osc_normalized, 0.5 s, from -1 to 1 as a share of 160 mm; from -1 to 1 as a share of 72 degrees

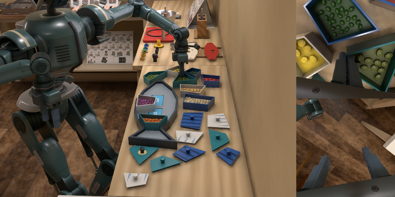R 314 -320 181, 0 0 -100, 98 -18 0, 61. L 324 522 37, 0 1 -100, 65 -76 0, 2. Base. Camera 1282 -1077 847, -53 72 -45, 82 57 -4

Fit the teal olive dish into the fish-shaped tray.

[0.000, 0.000, 0.000, 0.000, 0.000, 0.000, -0.11, -0.118, -0.358, 0.353, 0.001, 0.001, -0.065, 0.99, 0.000, 0.000, 0.000]
